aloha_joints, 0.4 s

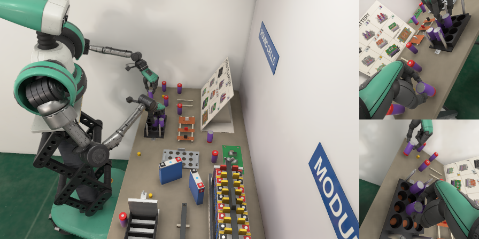R joints 21 17 -41 104 35 -70 -16, 414 31 871, 1 0 -100, 50 87 1, 15, tips 15 25 124, 15 66 126, 7 45 62, -10 43 56, -22 42 51. L joints 1 62 -15 106 77 -51 -31, 423 295 872, 0 0 -100, -70 71 0, 14, tips 15 -25 124, 16 -63 125, 6 -44 67, -10 -40 60, -21 -40 54. Torso joints 337. Base. Camera 322 -1040 1785, 16 74 -65, 98 -20 1
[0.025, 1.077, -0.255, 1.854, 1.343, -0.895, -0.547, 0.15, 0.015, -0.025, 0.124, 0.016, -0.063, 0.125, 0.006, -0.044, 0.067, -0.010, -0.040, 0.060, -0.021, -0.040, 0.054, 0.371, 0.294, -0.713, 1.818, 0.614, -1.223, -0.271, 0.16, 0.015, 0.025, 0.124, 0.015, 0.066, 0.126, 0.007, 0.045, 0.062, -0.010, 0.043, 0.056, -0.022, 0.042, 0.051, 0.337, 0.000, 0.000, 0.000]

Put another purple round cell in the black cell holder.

[0.162, 1.064, -0.315, 2.033, 1.273, -1.044, -0.384, 0.00, 0.017, -0.042, 0.120, 0.018, -0.047, 0.120, 0.006, -0.044, 0.064, -0.010, -0.040, 0.058, -0.021, -0.041, 0.052, 0.372, 0.296, -0.710, 1.823, 0.617, -1.228, -0.270, 0.21, 0.015, 0.021, 0.124, 0.015, 0.069, 0.126, 0.007, 0.045, 0.062, -0.010, 0.043, 0.056, -0.021, 0.041, 0.051, 0.337, 0.000, 0.000, 0.000]
